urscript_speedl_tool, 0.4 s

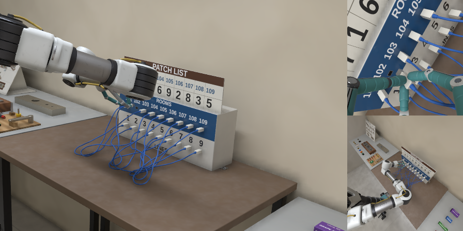R -150 461 1733, 52 66 54, -45 75 -48, 6, tips 0 -4 196, 11 5 199, -11 4 198. Base. Camera 646, 2 28 96, 100 -7 0

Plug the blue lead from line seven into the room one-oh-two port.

speedl(in_tool([-0.028, 0.007, 0.072, 0.03, -0.04, -0.02]), a=5)
rq_move(242)
set_thumb([0.000, -0.002, 0.001])
set_index([-0.002, 0.003, -0.002])
set_middle([0.000, 0.000, 0.000])
set_base([0.000, 0.000, 0.000])
